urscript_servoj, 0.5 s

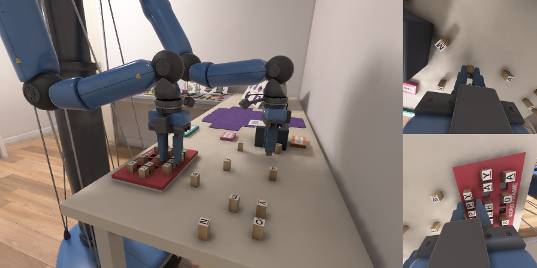R joints -26 3 106 0 -108 104, 409 -53 55, 0 0 -100, -98 -22 0, 30. L joints -4 28 69 0 -97 31, 603 178 51, 1 0 -100, 45 -90 0, 17. Torso joints 712. Base. Camera 743 -431 289, -51 80 -32, 84 54 2
servoj([-0.4614, 0.0452, 1.8419, -0.0041, -1.8860, 1.8131]) # right
rq_move(174) # right
servoj([-0.0725, 0.4898, 1.2027, -0.0013, -1.6858, 0.5339]) # left
rq_move(209) # left
set_torso([0.712])
set_base([0.000, 0.000, 0.0000])

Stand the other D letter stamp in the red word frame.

servoj([-0.1713, 0.0732, 1.8962, -0.0042, -1.9688, 1.5236]) # right
servoj([-0.2350, 0.3395, 1.5316, -0.0050, -1.8705, 0.1755]) # left
rq_move(255) # left
set_base([0.000, 0.000, 0.0001])
